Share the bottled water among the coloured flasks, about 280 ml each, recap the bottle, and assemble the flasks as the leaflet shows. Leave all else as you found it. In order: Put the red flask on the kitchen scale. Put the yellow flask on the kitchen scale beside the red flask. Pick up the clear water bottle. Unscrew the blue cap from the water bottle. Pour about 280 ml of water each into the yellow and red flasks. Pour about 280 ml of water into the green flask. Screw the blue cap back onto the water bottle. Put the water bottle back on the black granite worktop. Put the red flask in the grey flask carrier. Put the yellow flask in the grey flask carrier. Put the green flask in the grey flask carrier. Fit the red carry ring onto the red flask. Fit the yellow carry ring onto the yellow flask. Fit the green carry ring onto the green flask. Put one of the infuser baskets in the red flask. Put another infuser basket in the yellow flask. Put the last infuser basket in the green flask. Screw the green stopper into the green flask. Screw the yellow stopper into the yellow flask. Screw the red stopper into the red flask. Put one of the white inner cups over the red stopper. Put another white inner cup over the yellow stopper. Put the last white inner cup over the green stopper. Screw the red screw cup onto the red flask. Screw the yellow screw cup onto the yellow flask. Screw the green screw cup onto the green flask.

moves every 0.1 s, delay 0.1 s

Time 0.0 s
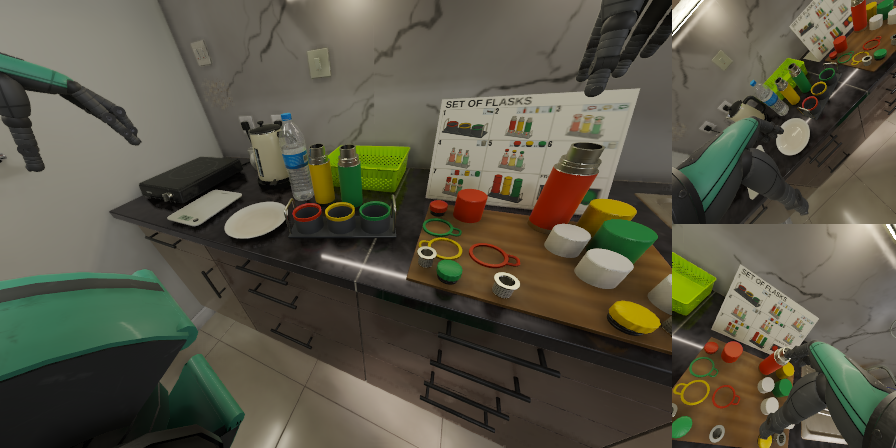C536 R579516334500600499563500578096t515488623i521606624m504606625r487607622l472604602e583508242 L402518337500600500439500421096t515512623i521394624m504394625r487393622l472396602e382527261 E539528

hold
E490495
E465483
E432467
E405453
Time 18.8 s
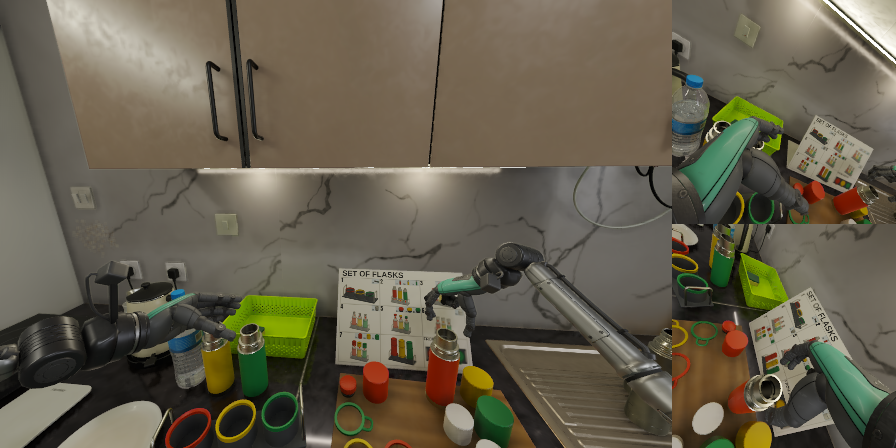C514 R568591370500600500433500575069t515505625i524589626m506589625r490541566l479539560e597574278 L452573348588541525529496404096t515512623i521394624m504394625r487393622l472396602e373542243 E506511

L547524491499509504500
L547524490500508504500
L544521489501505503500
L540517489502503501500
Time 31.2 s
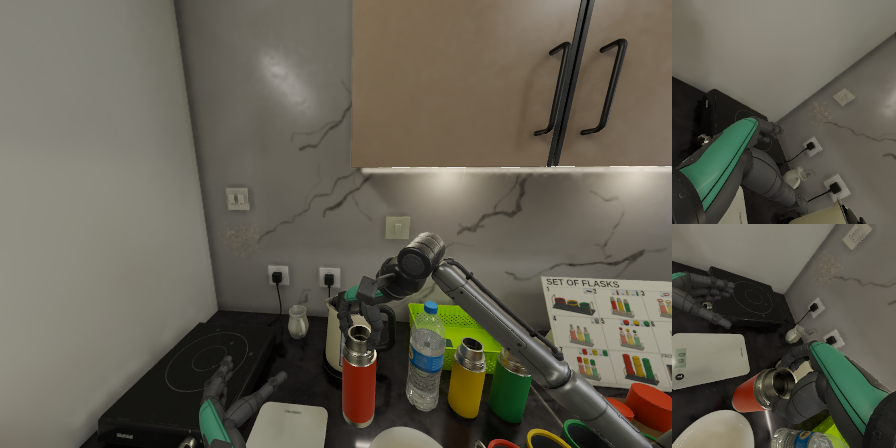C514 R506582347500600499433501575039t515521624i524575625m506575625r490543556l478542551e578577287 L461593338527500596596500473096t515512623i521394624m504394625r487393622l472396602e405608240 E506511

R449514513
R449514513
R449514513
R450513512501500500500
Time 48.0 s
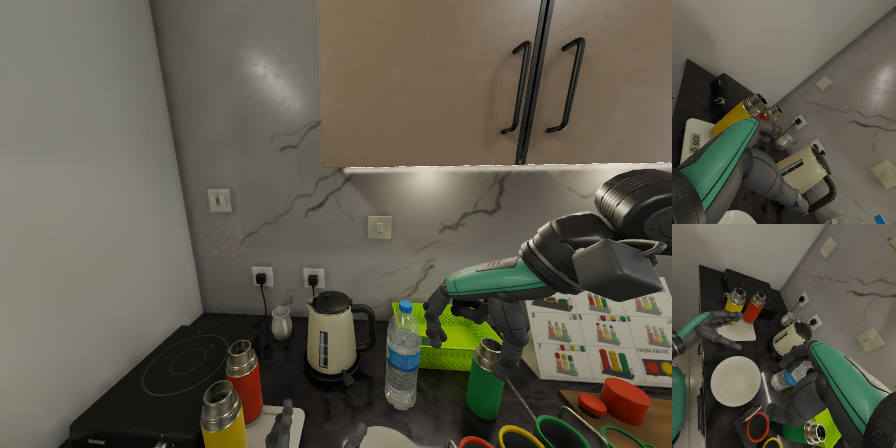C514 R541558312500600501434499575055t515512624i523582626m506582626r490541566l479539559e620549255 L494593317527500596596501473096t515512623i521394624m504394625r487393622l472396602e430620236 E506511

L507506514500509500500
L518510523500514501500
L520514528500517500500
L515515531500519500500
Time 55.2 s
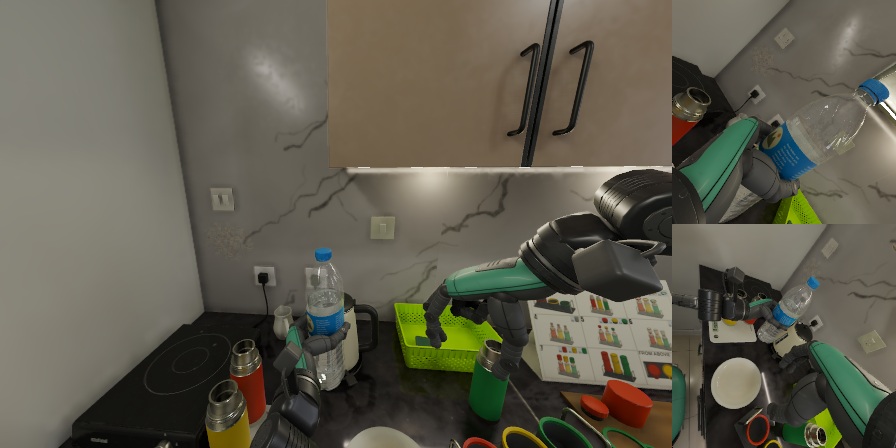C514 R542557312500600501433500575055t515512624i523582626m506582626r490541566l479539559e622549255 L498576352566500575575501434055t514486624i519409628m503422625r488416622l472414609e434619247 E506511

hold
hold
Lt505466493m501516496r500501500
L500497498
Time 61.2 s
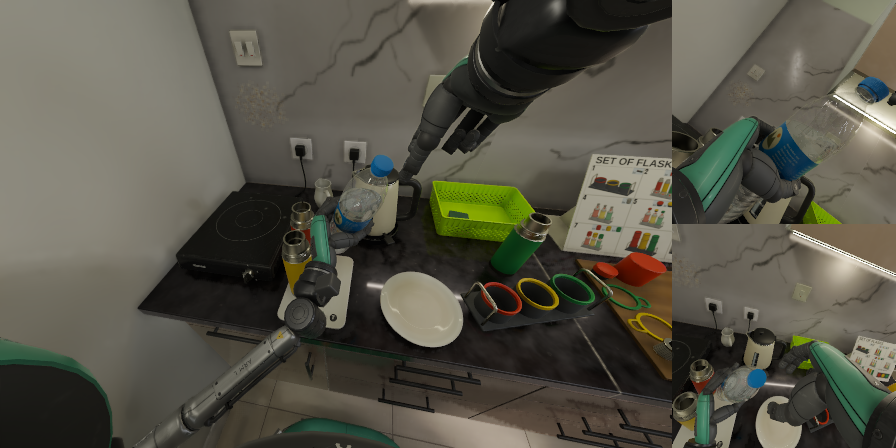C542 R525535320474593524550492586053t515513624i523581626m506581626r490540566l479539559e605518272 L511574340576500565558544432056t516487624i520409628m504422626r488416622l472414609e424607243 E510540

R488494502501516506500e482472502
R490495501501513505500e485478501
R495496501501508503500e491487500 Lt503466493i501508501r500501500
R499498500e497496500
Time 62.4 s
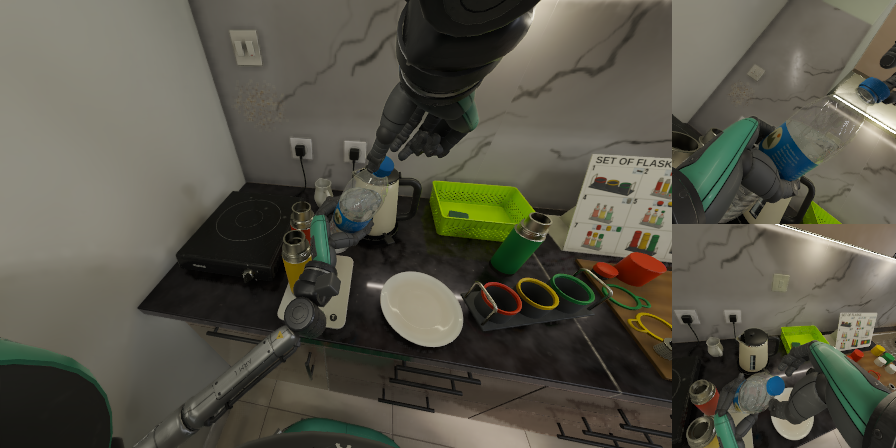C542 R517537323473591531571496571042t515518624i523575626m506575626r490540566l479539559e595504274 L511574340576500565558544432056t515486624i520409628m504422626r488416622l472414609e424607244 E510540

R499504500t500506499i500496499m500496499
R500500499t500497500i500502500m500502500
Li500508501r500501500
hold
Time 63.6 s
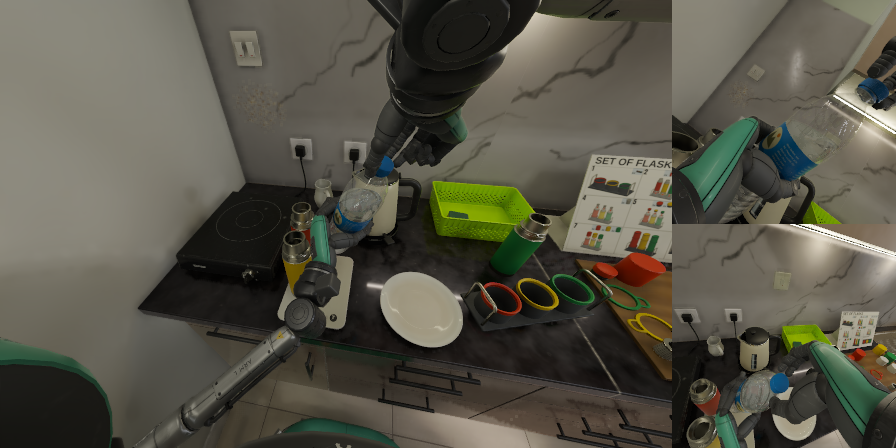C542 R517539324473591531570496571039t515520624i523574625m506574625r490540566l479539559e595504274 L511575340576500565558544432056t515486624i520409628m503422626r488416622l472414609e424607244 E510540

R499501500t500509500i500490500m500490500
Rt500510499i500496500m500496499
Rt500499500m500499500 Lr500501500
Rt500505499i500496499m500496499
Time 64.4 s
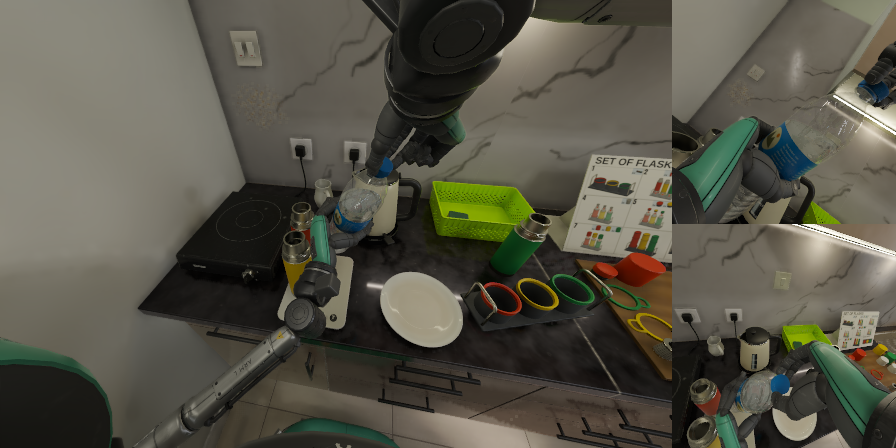C542 R516539324473591531570496571022t516528623i524565625m506566625r490540564l479539557e595504274 L511575340576500565558544432056t515486624i520409628m503422626r488416622l472414609e424607244 E510540

R501499498511462487500t502528489i498485495m500485494r500500497 Lr500501500
R502500498513453484500t500527490l500500498e540520472
R502499498514451483500t497528489m501489495r500500497l500500498
R500499498515450483500t491527490m501492497l500500498 Lt502466493r500499500
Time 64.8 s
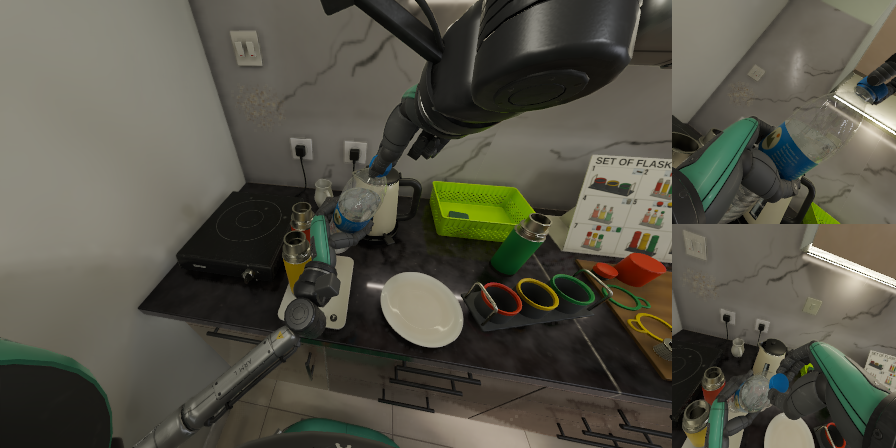C542 R517539324474592531522475594020t526529623i523567625m505561623r490540561l479540554e609512264 L510574340576500565559544432056t516486624i519409628m503422626r488416622l472414609e424607243 E510540

R499499498515451484500t485523491i499486496m501495498r500501497l500501498e530524469
R500499498513455485500t483518494i499488497m501498499r500501497l500501498
R500499499512459487500t488511497i499492498m501497499l500501498 Lr500501500
R500499500511461488500t497513496i498492498m500491497r500501498
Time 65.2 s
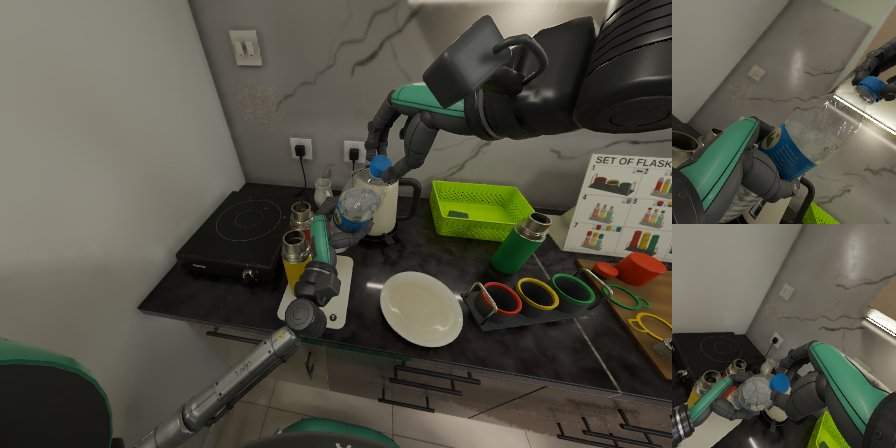C542 R517539323475592531453460579023t512529623i524566625m506568625r490541557l478541552e618520254 L511574340576500565559544432056t514486624i520409628m503422626r488416622l472414609e424607244 E510540

R501499500511463488500t502514496l500501499
R501499500511463489500t504517495m500489496r500502499 Lt504466493r500499500
R500499500511460487500t505522493i498490497m500487495e493526523
R500499500513456485500t505528490i498486496m500484494
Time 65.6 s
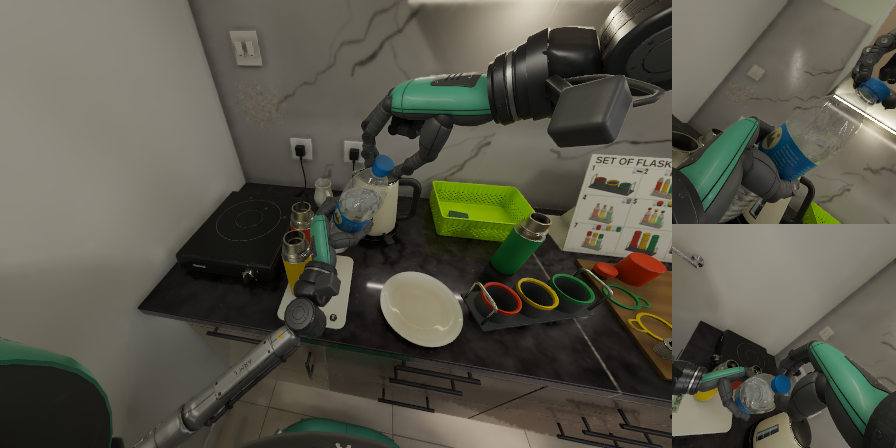C542 R517539324474591531414463535023t512528623i524565625m506567625r490542556l478542550e618527258 L511574340576500565559544432056t514486624i520409628m503422626r488416622l472414609e424607244 E510540

R500500500514453485500t504529489i498485495r499501500 Lr500501500
R500498500514452484500t503530488i498484495m499484493
R499499499514451483500t503530489i498485495m499484494
R499499498514451483500t503527490i498486495m499485494e465492534 Lr500499500
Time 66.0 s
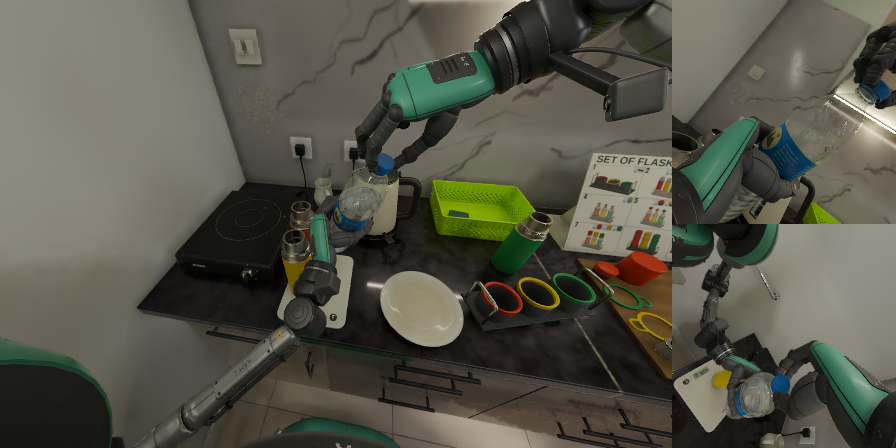C543 R517538324473591531407485465022t513529623i524565625m506566625r490543556l478542550e607531273 L511574340576500565559544432056t514486624i520409628m503422626r488416622l472414609e424607243 E510540

R499499499514451483500t502519494i498490497m500488496e464483529
R499499499515451482500t501511497i498494498m501493497e462477525
R499498499515451482500t502512497m501492497 Lr500501500
R499499499515451482500e466470513
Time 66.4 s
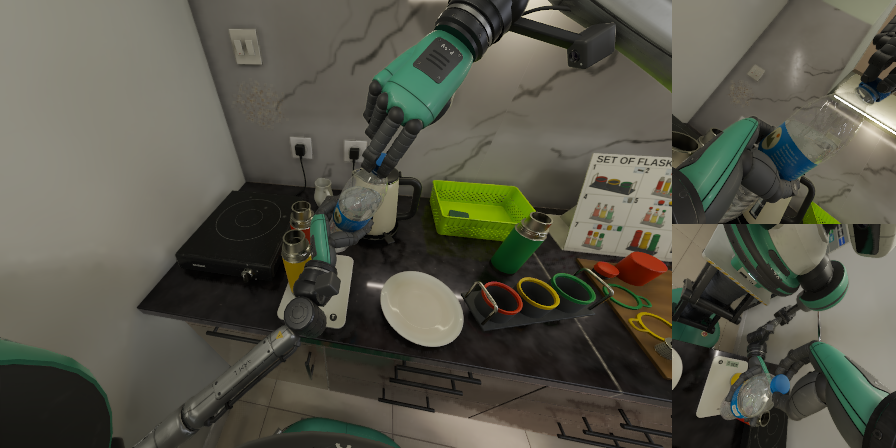C542 R517538324472591531454516413023t514528624i524566625m506566626r490543556l478542550e592524284 L511574340576500565559544432056t514486624i520409628m503422626r488416622l472414609e424607243 E510540

R499500499515451482500t501517496i499491498m500491497e473458502
R500499499515452482500t501524492i498488496m499488495e476450494 Lr500499500
R501498498511465486500t501528490i498486496m499486494e483459491
R501499499505484492500t501527490
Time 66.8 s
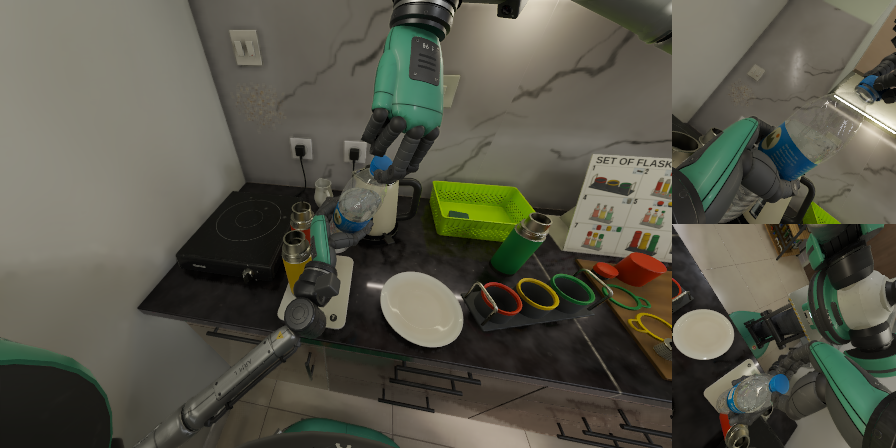C542 R517538324472591531525538411023t516528624i524566625m506566625r490543556l478542550e582507283 L511574340576500565559544432056t514486624i520409628m503422626r488416622l472414609e424607243 E510540

R502499499502496497500t501525491 Lr500501500
Rt501524492
Rt501522493i498488496m500488495
R500499499t500511497i499494498m500494498 Lr500499500
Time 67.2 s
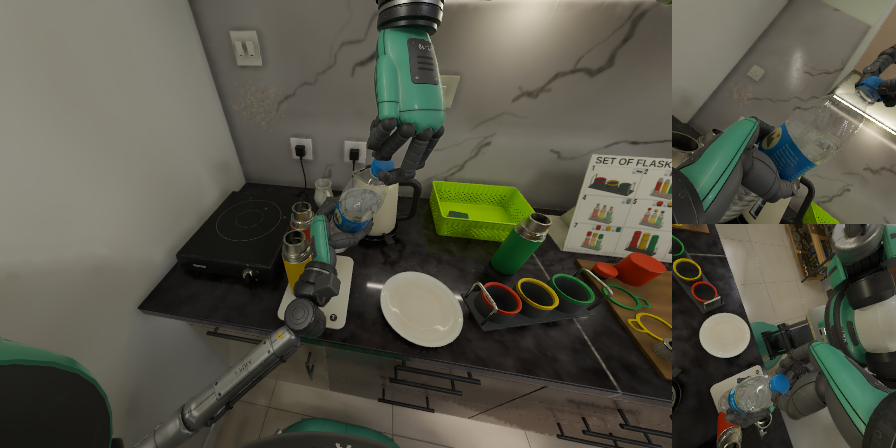C542 R517538324473591531533539414022t516528624i524565625m506566625r490543556l478542550e582506282 L511574340576500565558544432056t514486624i520409628m503422626r488416622l472414609e424607243 E510540

Rt500501500i500501500m500501500
R500498498t500499500
Rt500499500i500502500m500502500 Lr500501500
Rt500498500i500502500m500502500
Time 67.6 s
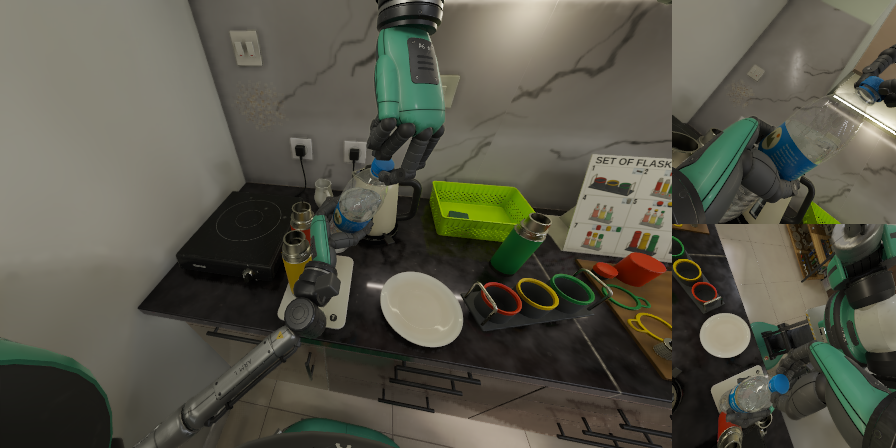C542 R517538324473591532533539414026t516526624i524567626m506567626r490543556l478542550e582506282 L511574340576500565558544432056t514486624i520409628m503422626r488416622l472414609e424607243 E510540

Rt500497500i500503500m500503500
R500499499496512504500t499494500i500505500m500506500r500499502l500499501 Lt504466493r500499500
R500499499491531511500r500498506l501498505
R501500499487544516500t499497500r500498504l500498504e526511492
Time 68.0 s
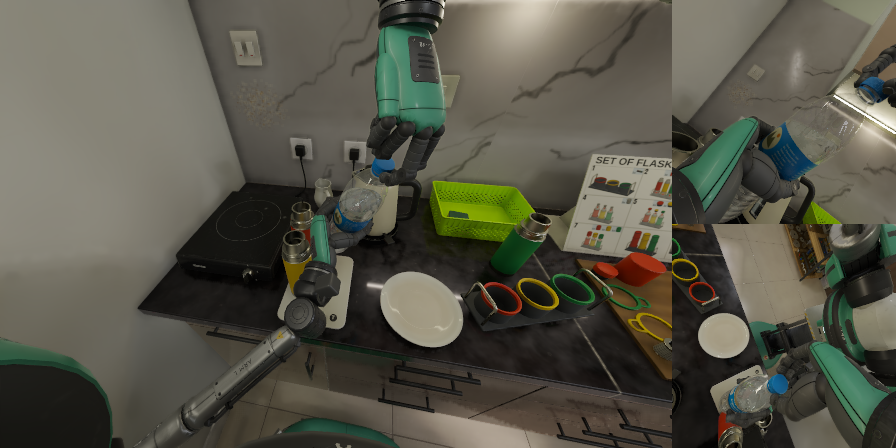C542 R517538324474591531520537409035t515522624i524572626m506572626r490543557l478541551e585508282 L511574340576500565558544432056t514486624i520409628m503422626r488416622l472414609e424607243 E510540

R501500499486548517500m500501500r500498507l501498506 Lr500501500
R501500499486549517500i499501500l500500503e535512483
R501500498486549517500r500499505l501500503
R500499498486549517500e539511472 Lr500499500
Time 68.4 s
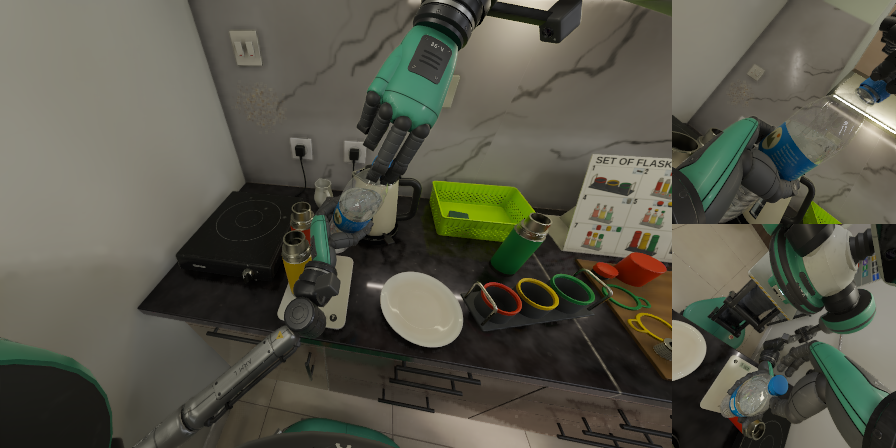C542 R517538324474591532449515415039t515520624i524574625m506574626r490540564l478539557e598513275 L511574340576500565558544432056t514486624i520409628m503422626r488416622l472414609e424607243 E510540

R500499498486549518500l500500502
R500499498486548518500e534506465
R500500498486548517500l500500501 Lr500501500
R500500499487547516500e523495463
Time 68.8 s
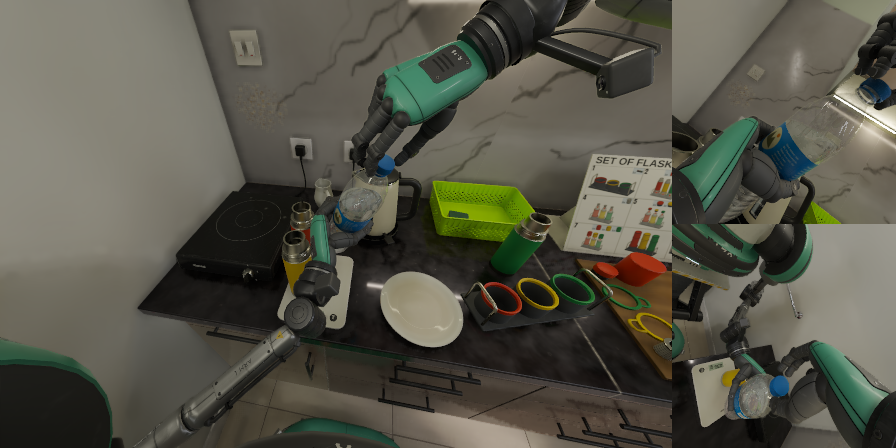C542 R517538324474591531406483471039t515520624i523574625m506574626r490540566l478540559e612515261 L511574340576500565558544432056t514486624i520409628m503422626r488416622l472414609e424607243 E510540

R499499498488545516500
R499499498489541515500e509481467 Lt505466493r500499500
R499499498491534513500
R499499498492530510500
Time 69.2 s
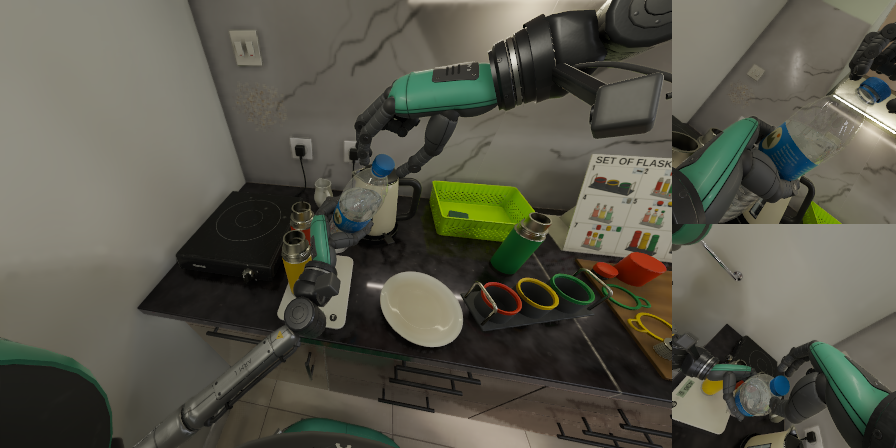C542 R517538324473591531414463535039t515520624i523574625m506574626r490540566l478540559e617508248 L511574340576500565558544432056t514486624i520409628m503422626r488416622l472414609e424607243 E510540

R499499499492528509500 Lr500501500
R499499499492527509500e491474486
R499499498492527509500e494487496
R499499499492528509500e497499507 Lt504466493r500499500
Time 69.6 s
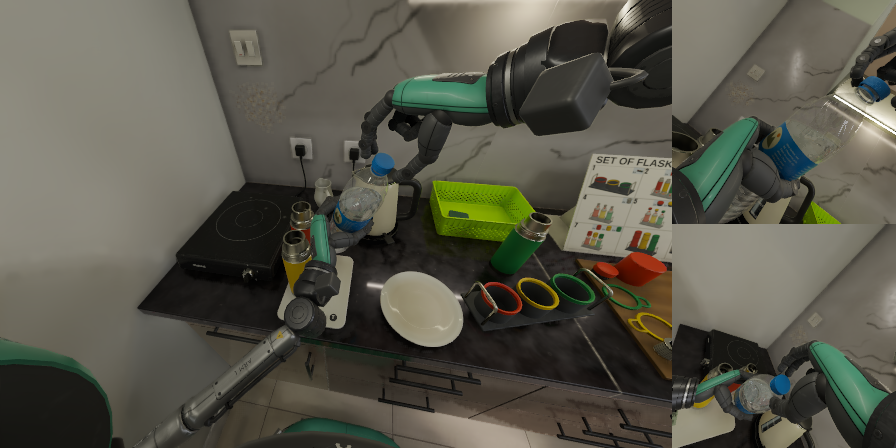C542 R517538323474591531440459569039t515520624i523574625m506574626r490540566l478540559e614499243 L511574340576500565558544432056t515486624i520409628m503422626r488416622l472414609e424607243 E510540

R500499500492530511500e496501512
R500499500490538514500
R499499500487545516500 Lr500501500
R498498499486548516500e462467518
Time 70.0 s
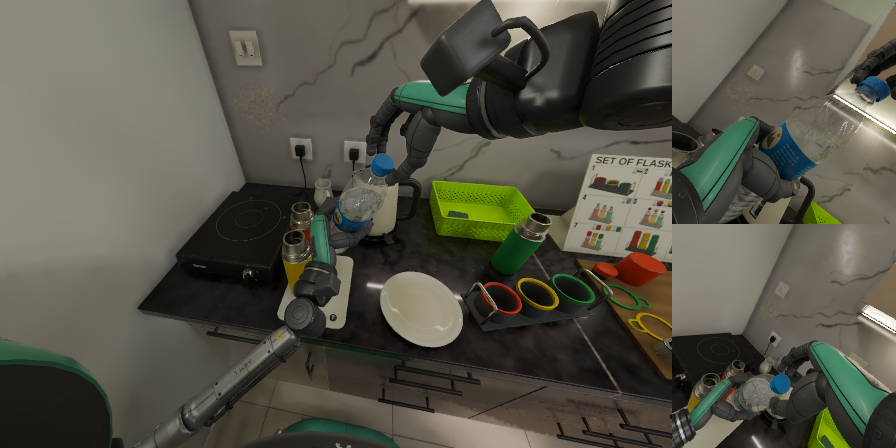C542 R517538323473591531489465593039t515520624i523574625m506574626r490540566l478540559e608495249 L511574340576500565558544432056t515486624i520409628m503422626r488416622l472414609e423607243 E510540

R498498499486549516500
R499499499486549516500e454471517 Lr500499500
R499500499487543514500
R500500499492526508500
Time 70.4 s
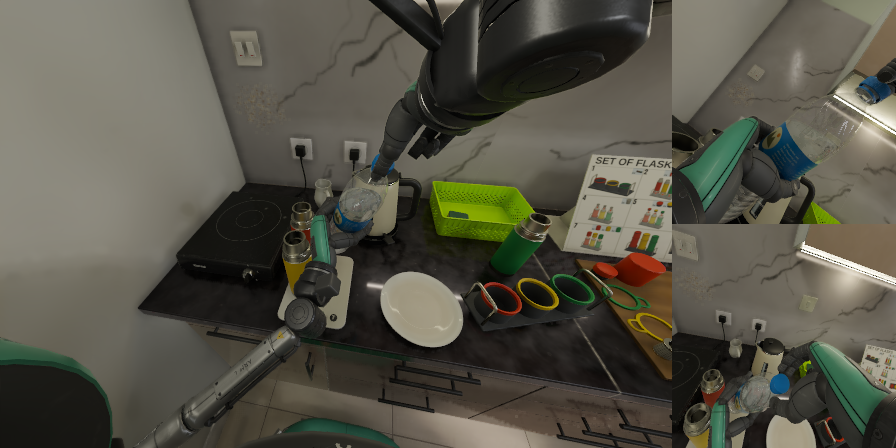C542 R517538324473591532559489580039t515520624i523574625m506574626r490540566l478540559e591483256 L511574340576500565559544432056t515486624i520409628m503422626r488416622l472414609e424607243 E510540

R500500499 Lt503466493r500501500
hold
hold
Lt504466493r500499500
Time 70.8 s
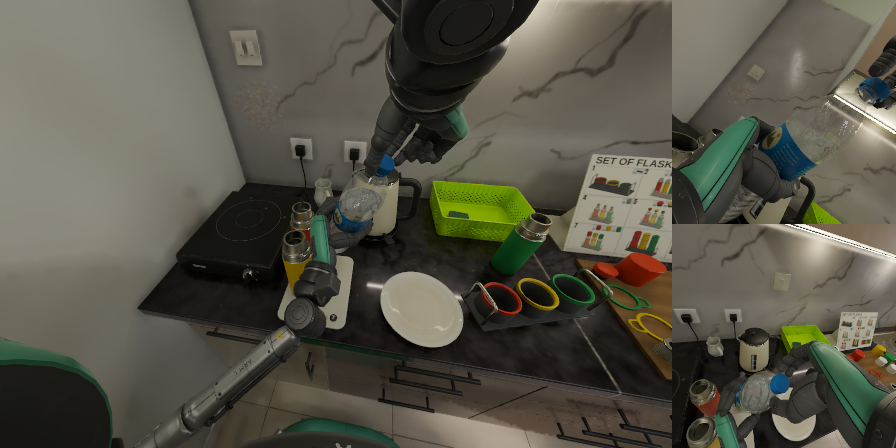C542 R517538324474591532571496571039t515520624i523574625m506574626r490540566l478540559e589482257 L511574340576500565558544432056t514486624i520409628m503422626r488416622l472414609e424607243 E510540

hold
R499500499
Lr500501500
hold
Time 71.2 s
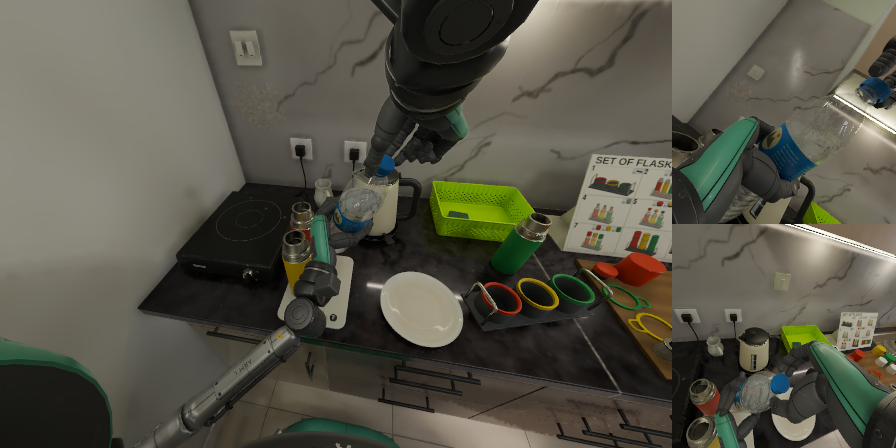C542 R517538323474591531570496571039t515520624i523574625m506574626r490540566l478540559e589482257 L511574340576500565558544432056t514486624i520409628m503422626r488416622l472414609e424607243 E510540

hold
R500500499500500501500t500503500i500496500m500495499 Lr500499500
R501501500500500502500t500505500i500495500m500494499
Ri500495500
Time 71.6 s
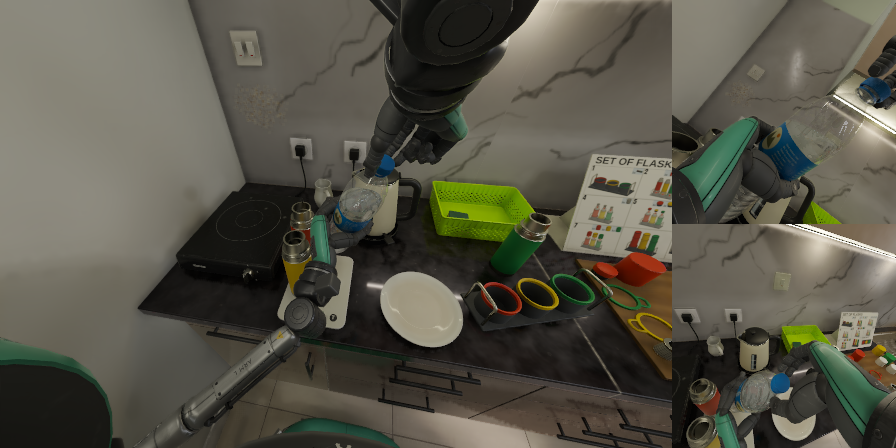C542 R517538323473591531570497571036t515521624i523572626m506572625r490540566l478540559e590483257 L511574340576500565558544432056t514486624i520409628m503422626r488416622l472414609e424607243 E510540

Rt500504500i500495500m501495500 Lr500501500
Rt500503500i500495500m501496500
Rt500503500m500496500
Rt501506499i500497499m500497499 Lr500499500
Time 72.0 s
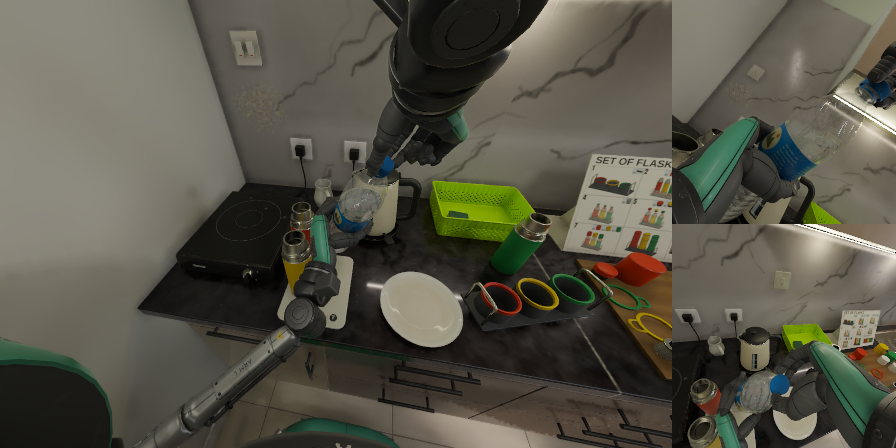C542 R517538324472591531571497571027t515525624i523567626m507567625r490540566l478540559e590483257 L511574340576500565558544432056t514486624i520409628m503422626r488416622l472414609e424607243 E510540

R500499499502497499500t502523493i499490497m499490496r500501498l501500498
R500500499507481493500t504536485i498483494m499484493r500500497
R500500499512463487500t504535485i498482494m499484493l501501497e532515485 Lr500501500
R501499498514454484500i497481493m500483492r500500497
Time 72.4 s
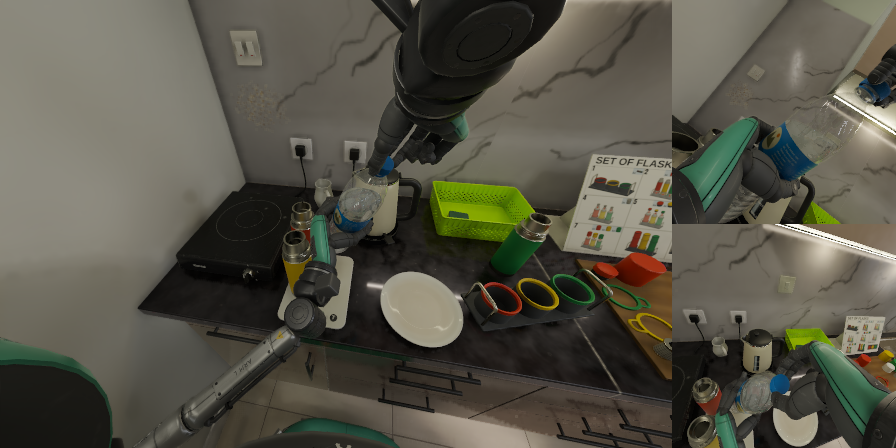C542 R517539324472591532555488582022t516529624i524566625m506566625r490540564l479540557e597486254 L511574340576500565559544432056t514486624i520409628m503422626r488416622l472414609e424607243 E510540

R502499498514452483500t503531488i497481494m500483493r500500497l500500498e543530481
R501499498515451483500t502527490i497484495m500485494l500500498 Lr500499500
R500500498515452484500t501519494i498488497m499490497r500500497l500500498e533531482
R500500499513459486500t500514496i499491498m500493498l500501498
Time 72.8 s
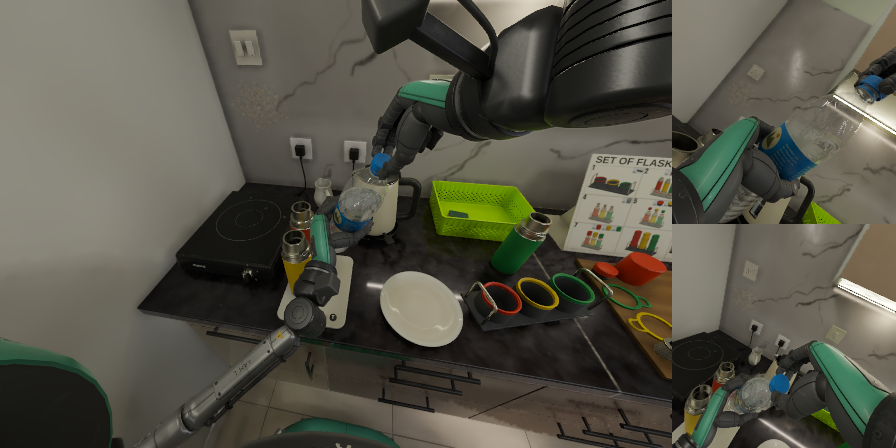C542 R517538323473591532484463592022t516528624i524566625m506565625r490540561l479540555e612498247 L511574340576500565558544432056t514486624i520409628m503422626r488416622l472414609e424607243 E510540

R500500499510466489500t499507499i499495499m500496499r500501497l500501498 Lr500501500
R500500500509470490500t499506499r500501497l500501498
R501499500509470490500t499508498l500501498e508520505
R501499500510470490500t500512497i499493498m500494498r500501498e509530513 Lt505466493r500499500
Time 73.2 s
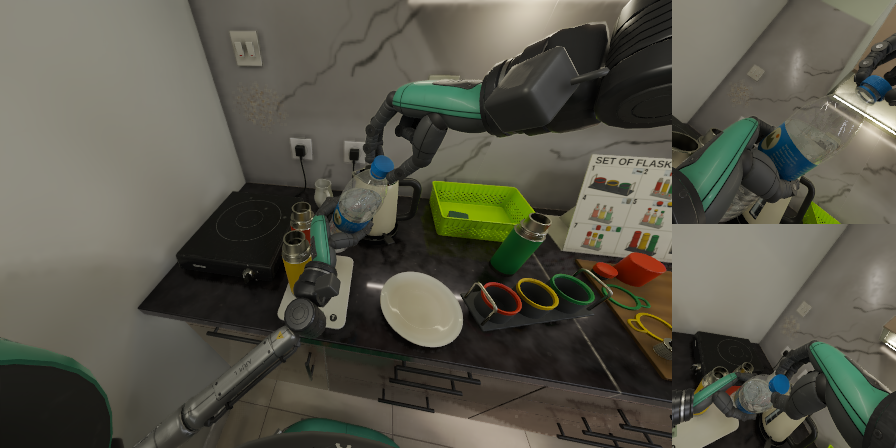C542 R517538323473591532437458566024t515526625i524566626m506566625r490541557l478541552e617506246 L511574340576500565558544432056t514486624i520409628m503422626r488416622l472414609e424607243 E510540

R501499500510470490500t500515496i499492498m500493498e507536520
R501500500510466489500t501518495i499490497m500491497r500502499e501538527
R500500499512461486500t501519494m500491496 Lr500501500
R500500499514456485500
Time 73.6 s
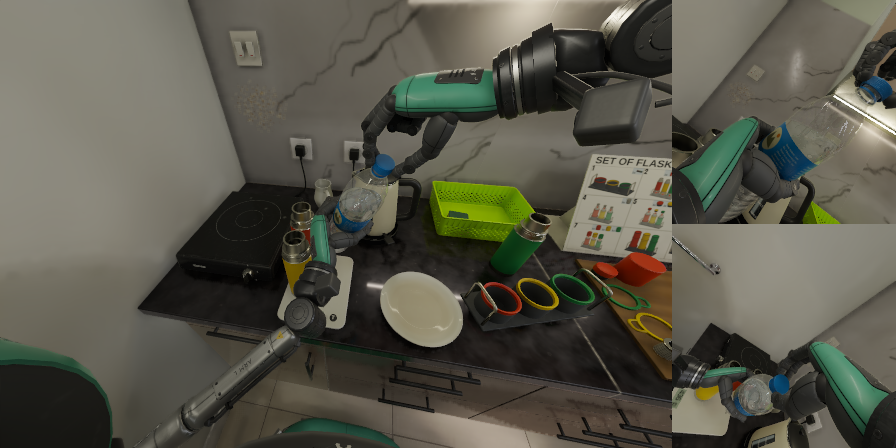C542 R517538324472591531409465523023t515527624i524566626m506566625r490542556l478542551e617520256 L511574340576500565558544432056t514486624i520409628m503422626r488416622l472414609e424607243 E510540

R499499499515453484500t501518495
R499500499515452484500 Lr500499500
R499499500515451483500t501519494i498489496m499490496
R499499500515451483500e464490534
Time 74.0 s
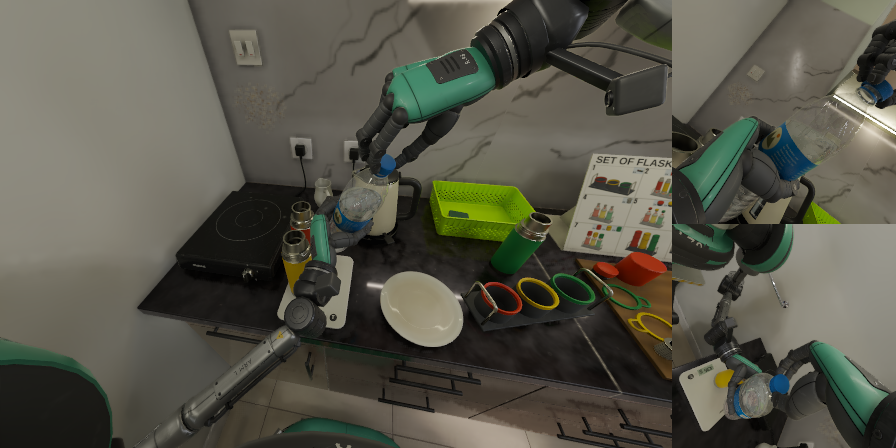C542 R518538324472590532412489454023t515528624i524565626m507566625r490543556l478542551e607523271 L511574340576500565559544432056t514486624i520409628m503422626r488416622l472414609e424607243 E510540

R499499499515452482500i498490497 Lt505466493r500501500
R499499499515452482500t502521494i498488497m500489496e462480523
R499500499515452482500t502522492i498488496e463479518
R500499499516452482500t502522493i498487496 Lr500499500
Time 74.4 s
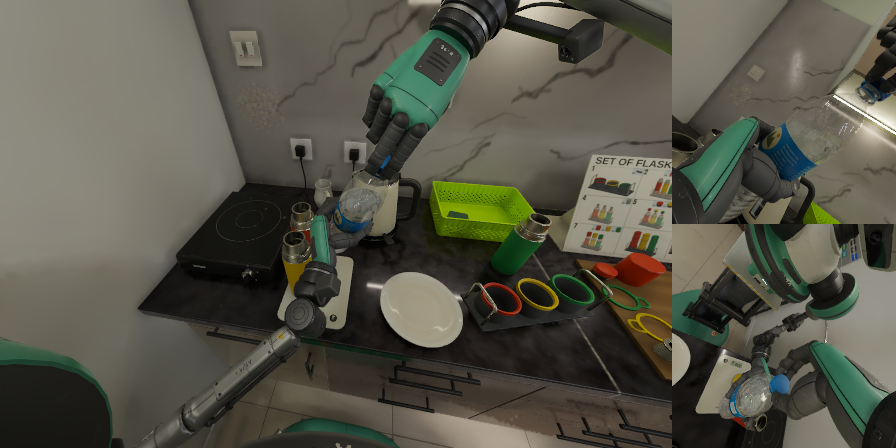C542 R517538324471590531465521408023t515528624i524565626m506566625r490543556l478542551e592516282 L511575340576500565558544432056t514486624i520409628m503422626r488416622l472414609e424607243 E510540

R500499499516452482500t502521493i498488496e471473505
R500497499514459484500e478464495
R503490496508478490500t502520494i498489497m500490496 Lr500501500
R505484494
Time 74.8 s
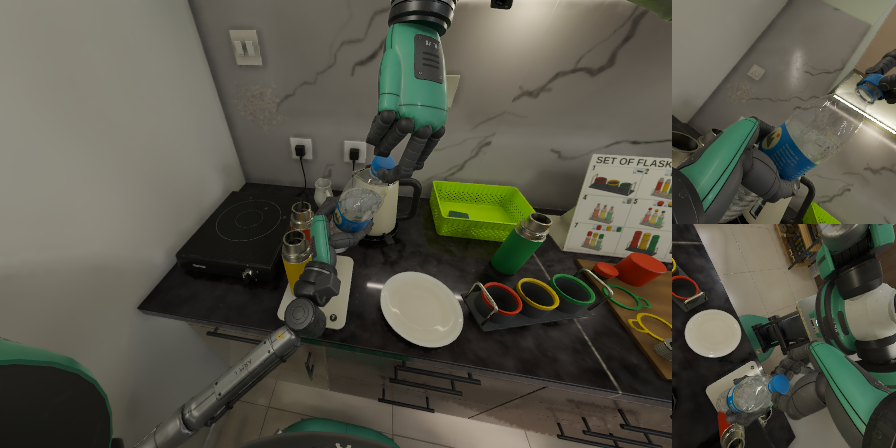C542 R517537323471591531531540414023t515527624i524565625m506565625r490543556l478542551e583505281 L511574340576500565558544432056t515486624i520409628m503422626r488416622l472414609e424607243 E510540

R506482494t502518494i498490497m500491496
R505486495t502518495e501491495 Lr500499500
R503492496t502517495i498491497
Rt502520494i499490497
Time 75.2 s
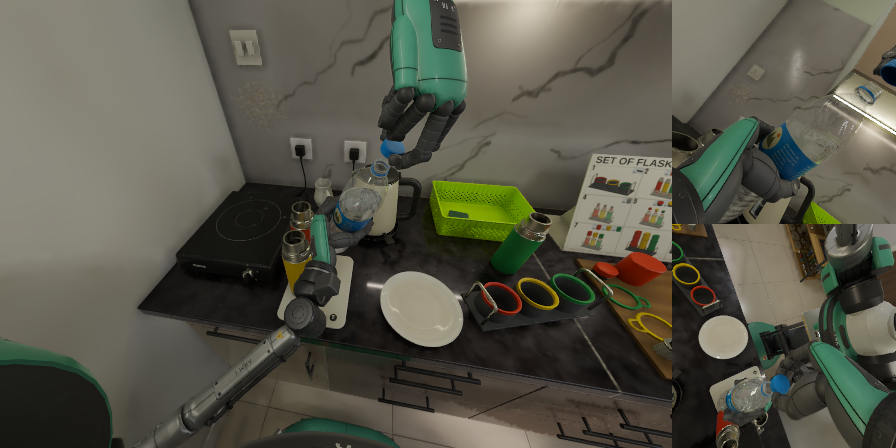C542 R519531321472591532532540414023t515527624i524565625m506565625r490543556l478542551e583502280 L511574340576500565558544432056t515486624i520409628m503422626r488416622l472414609e424607243 E510540

Rt502521494i499489497m499490497 Lr500501500
Rt502522493m499490496
R502499499 L500496499
R507497498t502521494m500490496 L500490499r500499500
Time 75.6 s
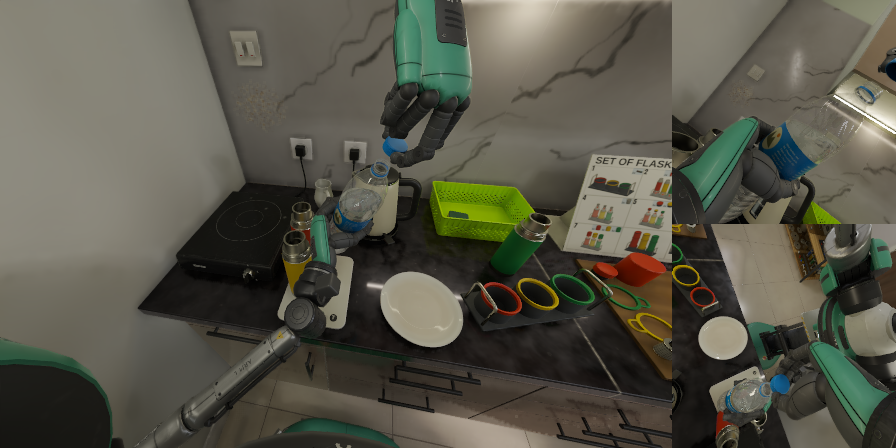C542 R520531321472591532532540414023t515528624i524565625m506565625r490543556l478542551e584503280 L511574340576500565558544432056t515486624i520409628m503422626r488416622l472414609e424607243 E510540

R515493497t502520494 L500482499
R523490495t502519495e514497490 L500472499
R525489494t502518495i498490497m500491497e515492485 L500462499501499501500r500501500e505500516
R521491495t502517495i498491497m500492497e512490486 L501452498501497503500e509500523
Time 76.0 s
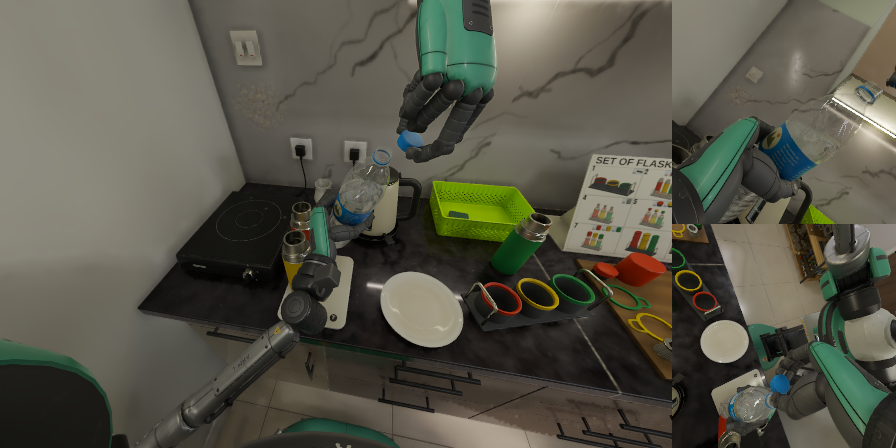C542 R527528320472591532532540414023t515527624i524565625m506565625r490543556l478542551e589501276 L511566340576500565559544432056t515486624i520409628m503422626r488416622l472414609e426607247 E510540

R514493496e508492490 L499448498501495505500e514499527
Rt502516495 L495452497502492507500t504466493r500499500e516499526
R501499499t503517495 L489463495503489509500e512499520
Rt503519494i498490497m500491496 L481481493503487510500e502499506
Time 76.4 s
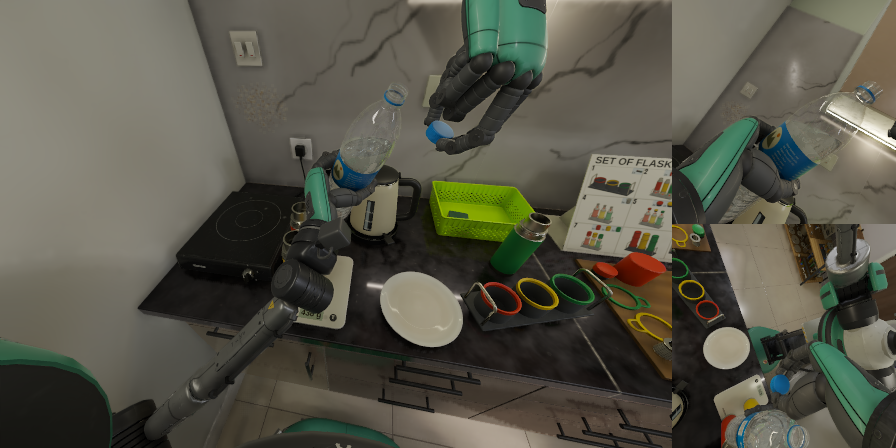C542 R532526319472591532532540414023t515527624i524565625m506565625r490543556l478542551e591499273 L509546340569503572561550439056t515486624i520409628m503422626r488416622l472414609e431607257 E510540

Rt503523493i498489497m500490496 L473498492503485511500r500501500e490500493
Rt503524492i498488496m500489495 L468509491503485512500e481499484
L467516491503485512500e476498479
Rm499489496 L466521492503485511500t503466493r500499500e473495476
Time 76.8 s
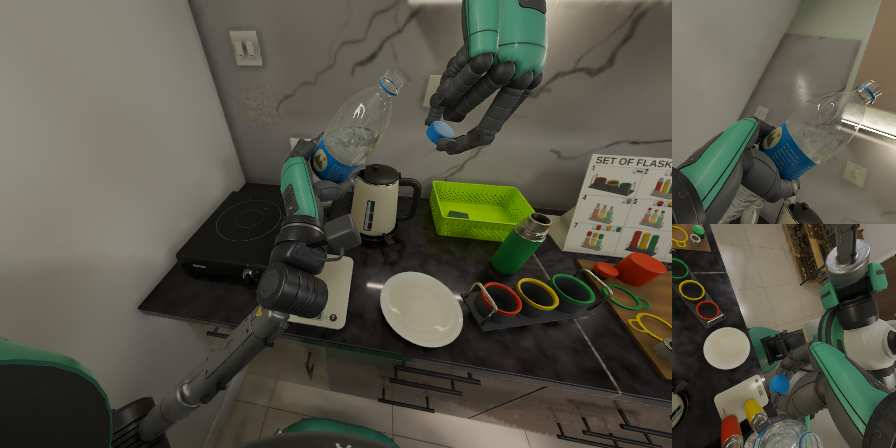C542 R532526319472591532532540414023t516527624i524565625m507565625r490543556l478542551e591499273 L497547337551510585564562455056t515486624i520409628m503422626r488416622l472414609e425606251 E510540

L465523492503485511500e472492476
L465524491503485512500e472490477
Rt502523493m500490496 L465525491503484512500r500501500e473489478
L465526491503484512500e475487480
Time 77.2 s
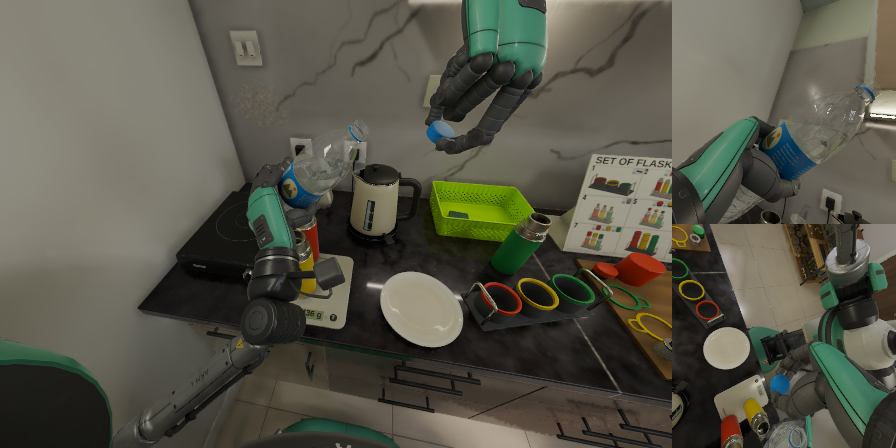C542 R532526319472591532532540414023t516527624i524565625m506565625r490543556l478542551e591499273 L481557334529512595561574472056t515486624i520409628m503422626r488416622l472414609e413602241 E510540

Rt501521493 L465526491503485512500e477486482
Rt501520494i498489497m500491497 L465526492503485512500e480487484
Rt501519494i498490497 L465526492503484512500t502465493i501508501r500498500e483488486
L465526492502484512500
